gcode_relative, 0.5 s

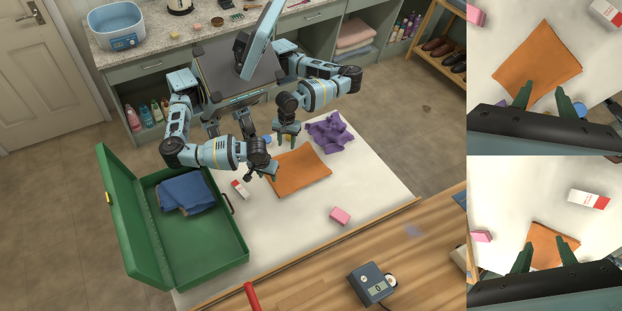R 549 -89 150, 4 25 -97, -78 -60 -19, 46. L 440 62 149, 25 -4 -97, -78 -60 -18, 46. Base. Camera 1116 -470 1240, -54 23 -81, 42 91 -3

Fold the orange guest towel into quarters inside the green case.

T1 G91 G1 X17.1 Y11.3 Z-10.4 A-0.5 B0.5 C14.2 S46.0
T2 G91 G1 X-12.4 Y-23.1 Z-10.4 A-1.1 B0.2 C13.9 S45.6
